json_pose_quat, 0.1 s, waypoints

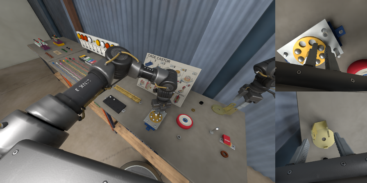R 635 -535 109, 0 0 -100, -99 15 0, 60. L 489 -42 46, 0 0 -100, 35 -94 0, 18. Base. Camera 129 18 596, 68 16 -72, 23 -97 0
{"right": {"position": [0.635, -0.535, 0.109], "rotation": [0.001, 0.651, -0.759, 0.000], "gripper": 0.060}, "left": {"position": [0.489, -0.042, 0.046], "rotation": [0.001, -0.984, -0.177, 0.000], "gripper": 0.018}, "base": [0.000, 0.000, 0.000]}

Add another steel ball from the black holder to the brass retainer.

{"right": {"position": [0.635, -0.534, 0.109]}, "left": {"position": [0.489, -0.042, 0.048], "gripper": 0.019}, "base": [0.000, 0.000, 0.001]}
